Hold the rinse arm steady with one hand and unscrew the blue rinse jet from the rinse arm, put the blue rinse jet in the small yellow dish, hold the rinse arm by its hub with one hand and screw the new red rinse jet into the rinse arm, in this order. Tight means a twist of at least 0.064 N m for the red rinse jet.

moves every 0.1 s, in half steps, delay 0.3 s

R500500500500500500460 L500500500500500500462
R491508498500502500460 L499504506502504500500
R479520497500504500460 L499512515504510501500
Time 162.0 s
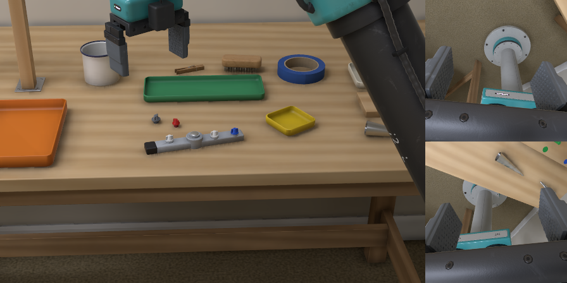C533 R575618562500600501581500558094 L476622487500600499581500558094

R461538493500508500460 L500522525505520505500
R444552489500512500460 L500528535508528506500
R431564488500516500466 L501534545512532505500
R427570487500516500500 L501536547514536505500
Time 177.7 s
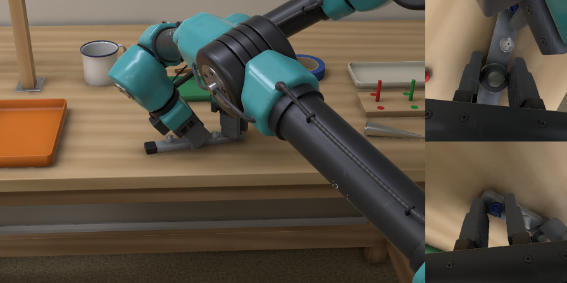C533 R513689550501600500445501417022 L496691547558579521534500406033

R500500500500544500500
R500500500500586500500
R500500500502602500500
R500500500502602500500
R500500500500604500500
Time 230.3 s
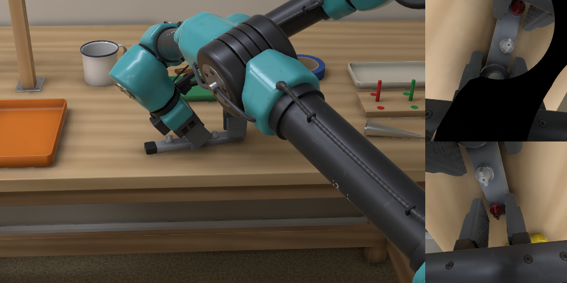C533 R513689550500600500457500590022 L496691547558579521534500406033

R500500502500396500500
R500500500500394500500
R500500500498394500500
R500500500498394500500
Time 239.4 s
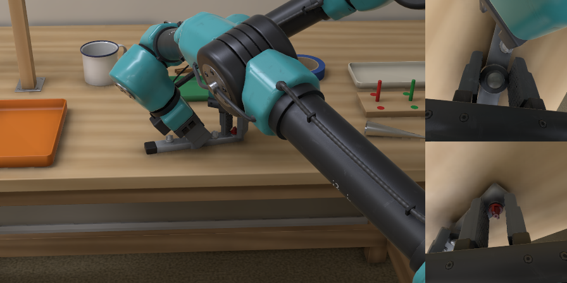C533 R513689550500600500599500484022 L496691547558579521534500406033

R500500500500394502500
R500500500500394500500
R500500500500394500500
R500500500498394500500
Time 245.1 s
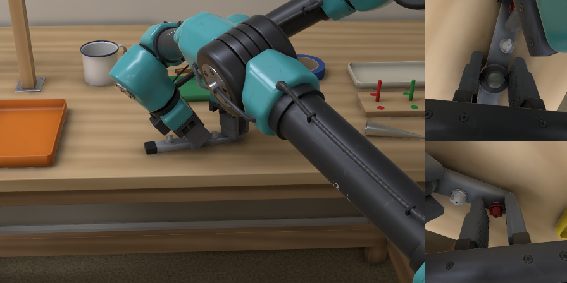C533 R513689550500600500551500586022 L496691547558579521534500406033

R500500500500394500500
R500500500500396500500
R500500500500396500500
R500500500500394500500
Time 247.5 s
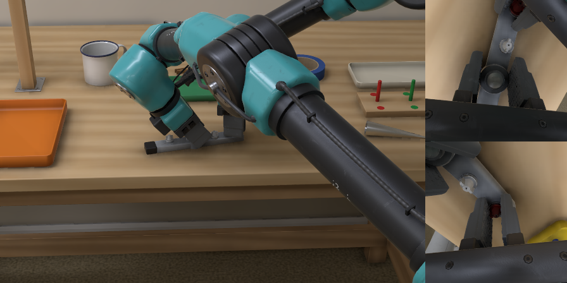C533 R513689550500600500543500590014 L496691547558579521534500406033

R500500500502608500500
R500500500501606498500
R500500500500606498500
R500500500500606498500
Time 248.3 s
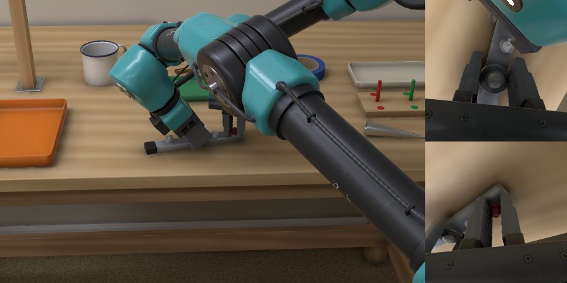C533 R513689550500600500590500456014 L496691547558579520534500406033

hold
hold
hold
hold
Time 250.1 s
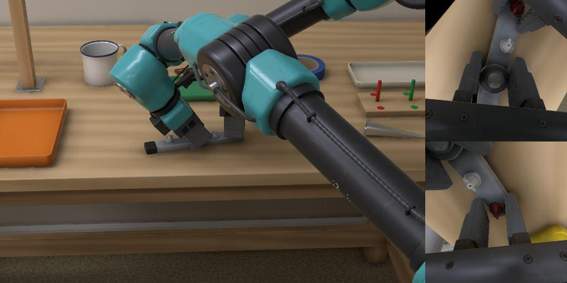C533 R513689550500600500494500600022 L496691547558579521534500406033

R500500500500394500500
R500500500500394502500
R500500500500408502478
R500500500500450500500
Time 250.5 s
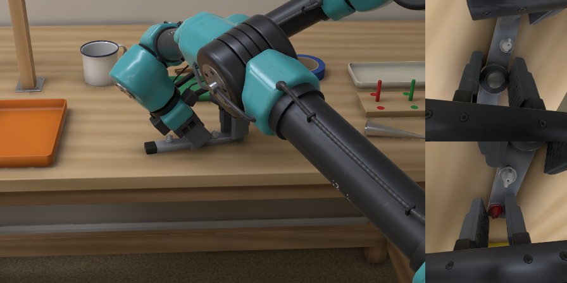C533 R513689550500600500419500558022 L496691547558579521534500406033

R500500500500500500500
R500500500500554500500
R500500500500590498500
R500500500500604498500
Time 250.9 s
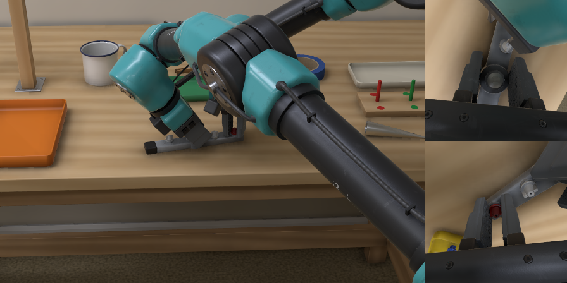C533 R513689550500600500406500533014 L496691547558579520534500406033

R500500500500606500500
R500500500500606498500
R500500500500606498500
R500500500500606498500
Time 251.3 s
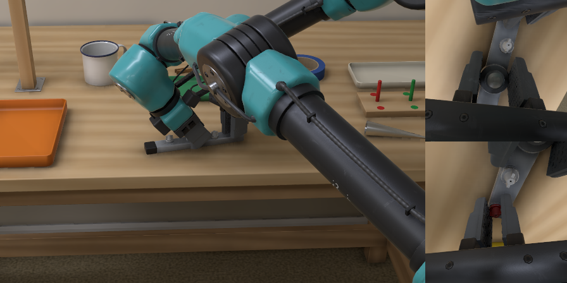C533 R513689550500600500451500587014 L496691547558579520533500406033

R502500500501606498500
R500500500502608500500
R500500500500606500500
R500500500500606500500
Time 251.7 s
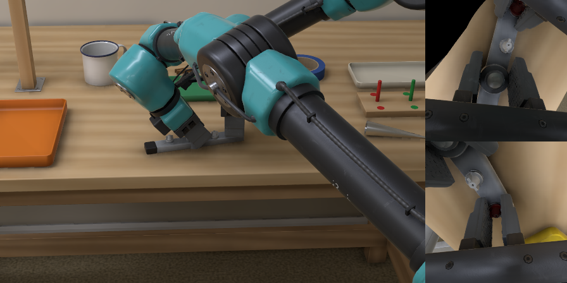C533 R513689550500600500528500596014 L496691547558579520533500406033

R500500500500606498500
R500500500500604498500
R500500500502606500500
R502500500501608498500
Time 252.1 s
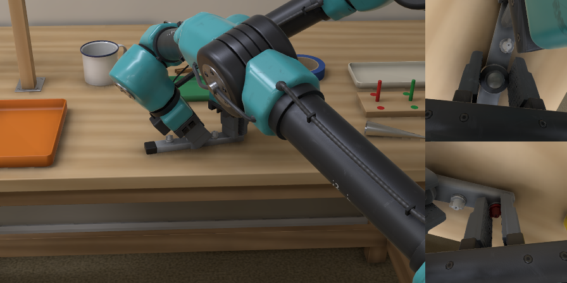C533 R513689550500600500588500547014 L496691547558579521533500406033

R500500498500606498500
R500500498500582498500
R500500500500540500500
R500500500500512500510
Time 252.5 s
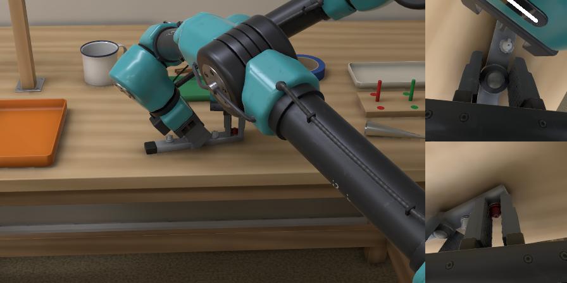C533 R513689550500600500595500470014 L496691547558579520533500406033

R500500500500500500508
hold
hold
hold
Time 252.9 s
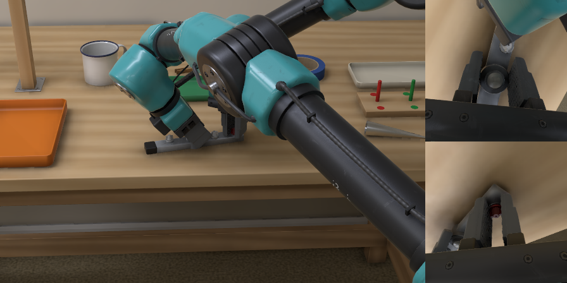C533 R513690550500600500589500454022 L496691547558579520534500406033

hold
R500496500500484500500
R500494500500464500500
R500494500500434500500
R500498500500408500500
R500500500500398500500
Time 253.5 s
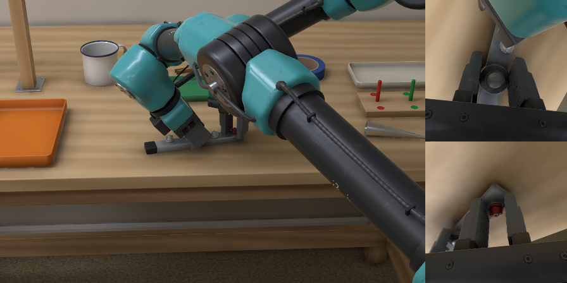C533 R513689550500600500592500461022 L496691547558579521534500406033

R500500500500396500500
R500500500498394500500
R500500500498394500500
R500500500500394500500
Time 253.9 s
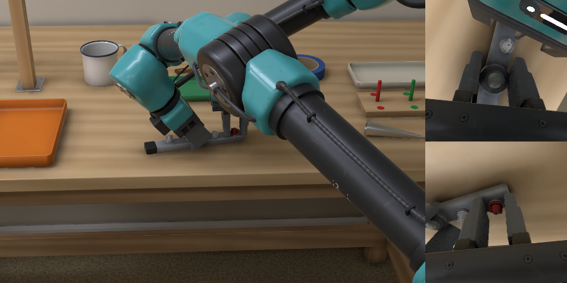C533 R513689550500600500593500537022 L496691547558579521534500406033

R500500500500396502500
R500500500499394502500
R500500500500396500500
R500500500500396500500
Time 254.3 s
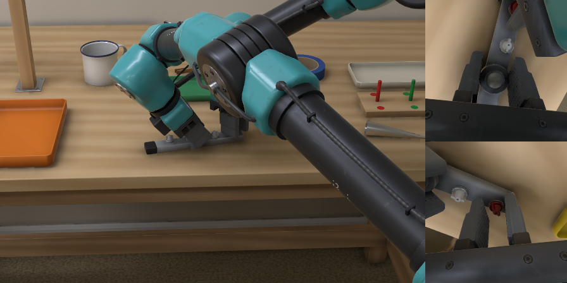C533 R513689550500600500548500588022 L496691547558579521534500406033

R500500500500394500500
R500500500500394500500
R500500500500394500500
R500500500498394500500
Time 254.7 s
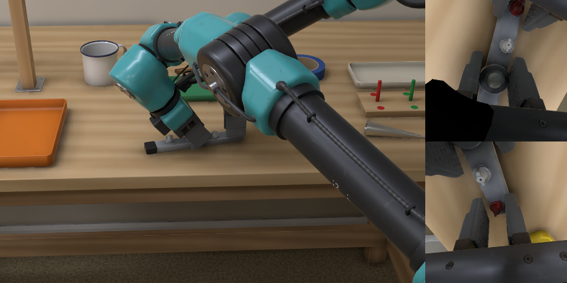C533 R513689550500600500463500593022 L496691547558579521534500406033

R500500500498394500500
R500500500500394502500
R500500500500394502500
R500500500498396500500
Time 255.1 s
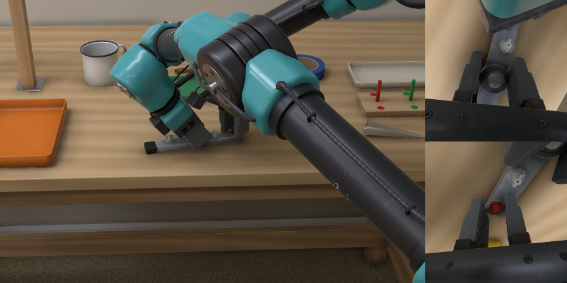C533 R513689550500600500408500539022 L496691547558579521534500406033

R500500500498396500500
R500500500500394500500
R500500500500402502500
R500500500500440500500
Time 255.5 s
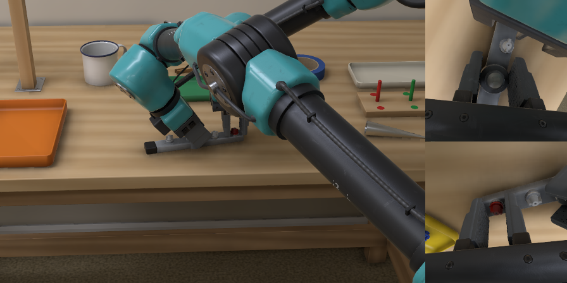C533 R513689550500600500404500471022 L496691547558579521534500406033

R500500500500478500500
hold
R500500500500500500497
hold
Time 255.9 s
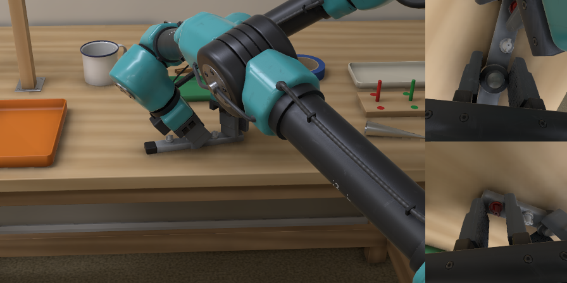C533 R513689550500600500435500424022 L496691547558579521534500406033

R500500500500502500497
hold
R500500500500500500497
hold
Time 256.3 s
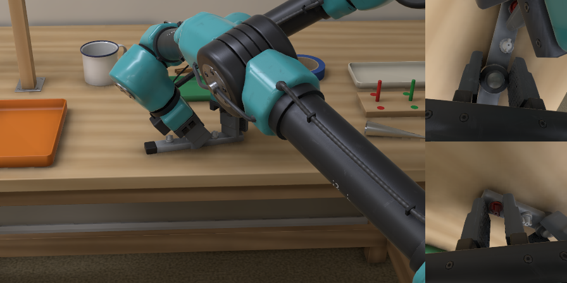C533 R513689550500600500435500424016 L496691547558579521534500406033

R500500500500500500497
hold
R500500500500500500497
hold
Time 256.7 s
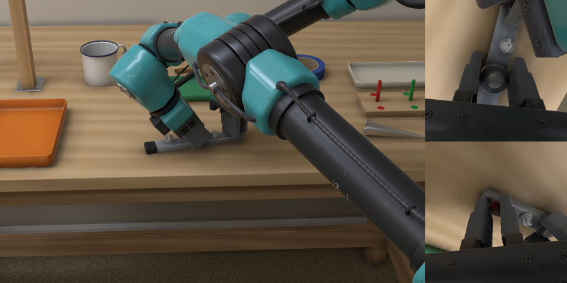C533 R513689550500600500435500424010 L496691547558579521534500406033

hold
hold
R500500500500508500500
R500500500500544500500
R500500500500580500500
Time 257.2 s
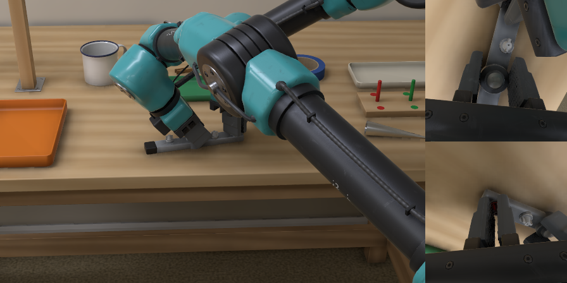C533 R513689550500600500435500424008 L496691547558579521534500406033

R500500500500598500500
R500500500500604500500
R500500500502604500500
R500500500501602498500
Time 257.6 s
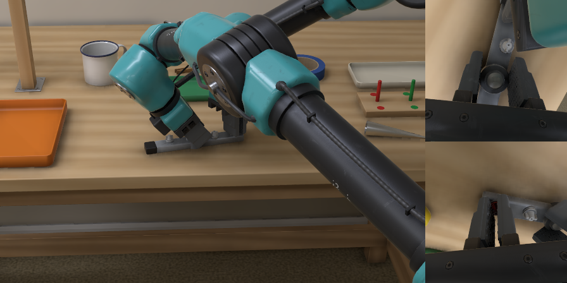C533 R513689550500600500410500456008 L496691547558579521534500406033

R500500500500604498500
R500500500500604500500
R500500500500604500500
R500500500500604498500
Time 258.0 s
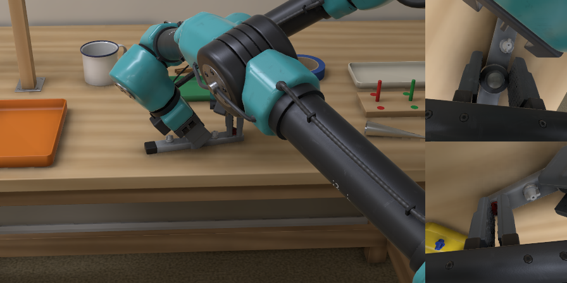C533 R513689550500600500408500540008 L496691547558579520534500406033

R500500500500604498500
R500500500502604500500
R500500500502604500500
R500500500500604498500
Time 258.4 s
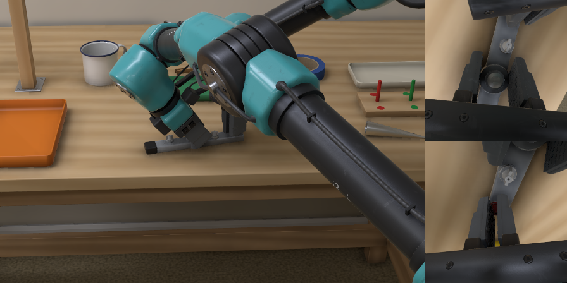C533 R513689550500600500454500589008 L496691547558579520533500406033

R500500500500604498500
R500500500500604500500
R502500500500602500500
R502500500500604500500
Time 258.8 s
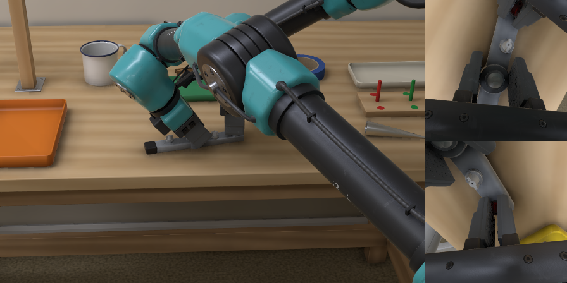C533 R513689550500600500530500595008 L496691547558579520533500406033

R500500500500594500500
R500500500500556500500
R500500500500520498500
hold
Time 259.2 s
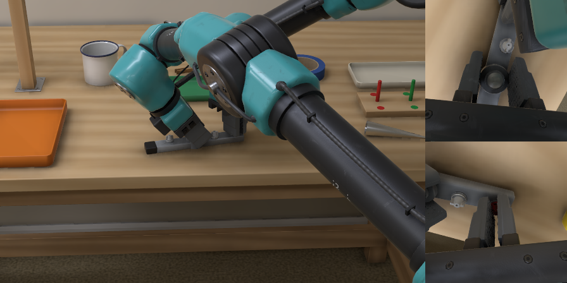C533 R513689550500600500588500548009 L496691547558579520533500406033

hold
R500500500500500500512
hold
hold
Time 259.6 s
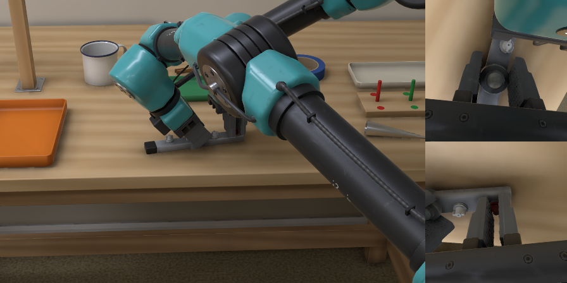C533 R513689550500600500594500534010 L496691547558579520533500406033

hold
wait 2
L500500500500500500524
hold
hold
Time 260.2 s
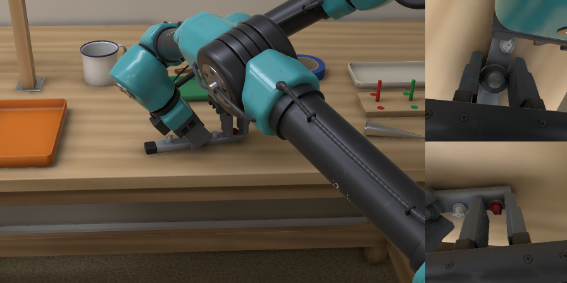C533 R513689550500600500594500534022 L496691547558579521534500406033

hold
hold
hold
R500496500 L498496500
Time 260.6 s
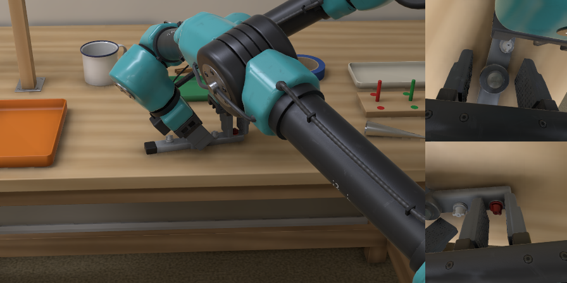C533 R513689550500600500594500534022 L496691547558579521534500406057

R500484500 L493482498
R504468501500500500534 L486464495
R517452504 L475444490
R531442509500500500540 L464432486500500500537
R537432509500500500540 L448428480
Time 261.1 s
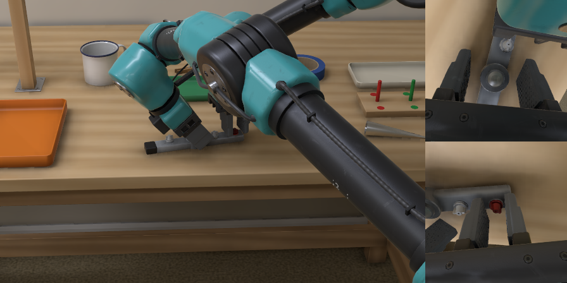C533 R513686550500600500594500534023 L495688547558579521534500406057

R537428509500500500540 L437434477
R533432508500500500539 L437440477
R525442508 L446450480
R517458504 L462464487
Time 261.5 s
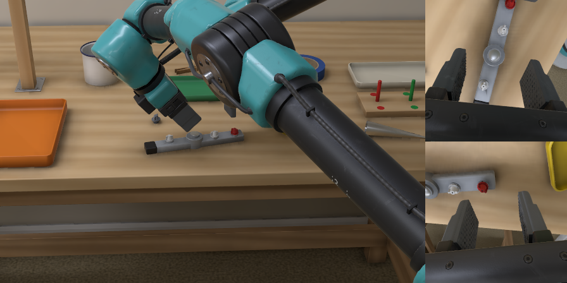C533 R520671551500600500594500534064 L484672543557579521534500406080

R511474501 L475478492
R504488501 L488490495
hold
hold
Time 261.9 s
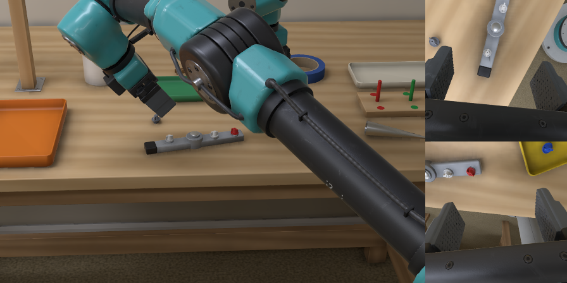C533 R525662552500600500594500534094 L475664540558579521534500406094

hold
hold
hold
hold
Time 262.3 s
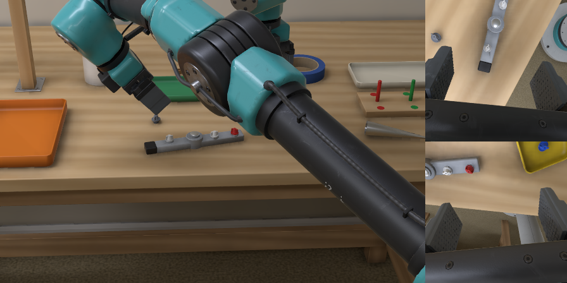C533 R525661552500600500594500534094 L474663539558579521534500406094

hold
hold
hold
hold
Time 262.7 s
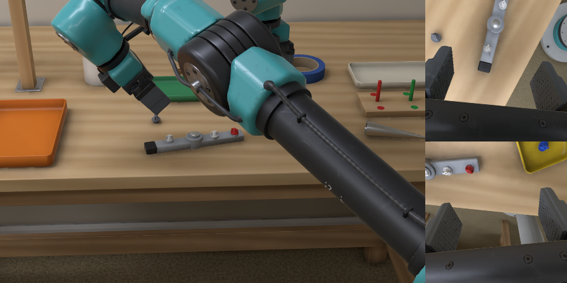C533 R525661552500600500594500534094 L474663539558579521534500406094

hold
hold
hold
hold
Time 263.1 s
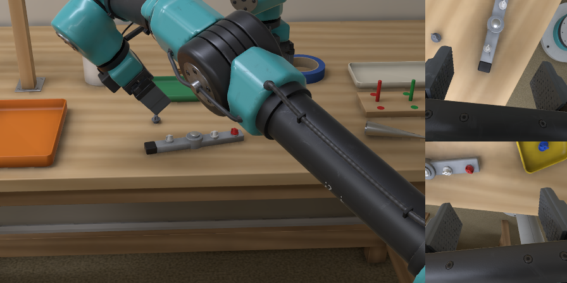C533 R525661552500600500594500534094 L474663539558579521534500406094

done
